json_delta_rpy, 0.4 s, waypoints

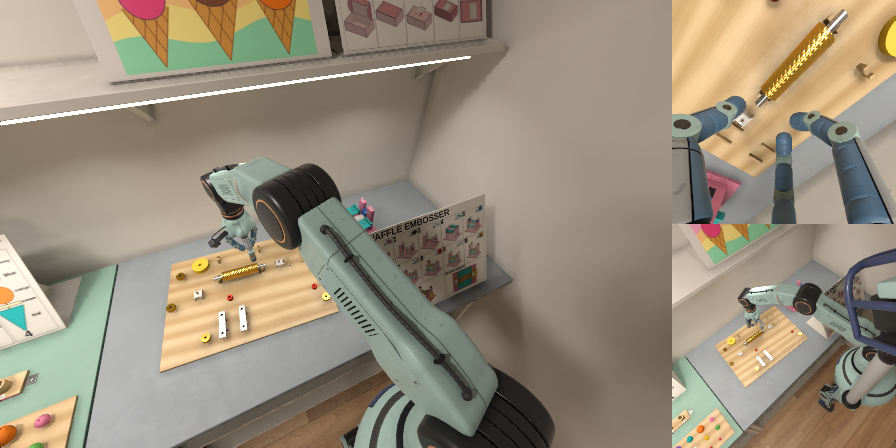R 619 232 116, 0 0 -100, 99 16 0, 39, tips 0 -51 147, 13 8 147, -14 8 147. Base. Camera 41 177 754, 63 -28 -72, -40 -91 0

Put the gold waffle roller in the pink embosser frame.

{"arm": {"position": {"x": -1.5, "y": 46.7, "z": -49.3}, "rotation": {"roll": -0.3, "pitch": -0.1, "yaw": -14.3}, "thumb": {"thumb_x": 0.0, "thumb_y": -0.3, "thumb_z": -0.1}, "index": {"index_x": 0.3, "index_y": -0.3, "index_z": -0.5}, "middle": {"middle_x": 0.4, "middle_y": -0.1, "middle_z": 0.0}}, "base": {"forward": 0.0, "left": 0.1, "turn_left": 0.0}}
